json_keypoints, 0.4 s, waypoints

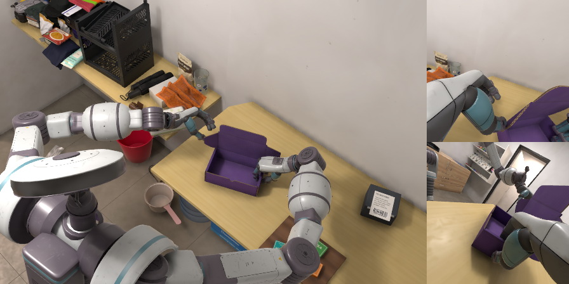R 731 -173 937, -3 27 -96, -25 93 26, 0, tips 21 43 153, 25 69 154, 9 57 76. L 734 92 1040, 22 -71 -67, -96 -28 -1, 47, tips 21 -26 153, 30 -93 155, 6 -93 155. Base. Camera -294 -599 2486, 53 34 -77, 57 -82 3
{"right": {"points": [733.8, -204.6, 1052.5, 733.3, -181.9, 934.2, 728.2, -163.2, 939.5], "thumb": [21.0, 43.1, 152.6], "index": [24.7, 68.7, 153.5], "middle": [9.1, 57.2, 76.1]}, "left": {"points": [708.1, 177.3, 1119.6, 701.8, 82.1, 1039.5, 766.0, 101.1, 1039.9], "thumb": [21.2, -25.7, 152.7], "index": [29.7, -92.7, 154.6], "middle": [5.7, -93.2, 154.9]}, "base": [0.0, 0.0, 0.000]}

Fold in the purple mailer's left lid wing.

{"right": {"points": [734.4, -203.7, 1035.6, 731.6, -181.7, 917.2, 726.6, -163.0, 922.5], "thumb": [21.7, 51.4, 150.2], "index": [25.6, 63.6, 152.3], "middle": [9.0, 55.6, 78.0]}, "left": {"points": [700.1, 161.1, 1117.0, 691.1, 65.3, 1036.9, 759.4, 85.3, 1037.0], "thumb": [21.1, -20.8, 153.7], "index": [29.7, -92.7, 154.7], "middle": [5.8, -92.8, 154.4]}, "base": [0.0, -0.1, 0.000]}
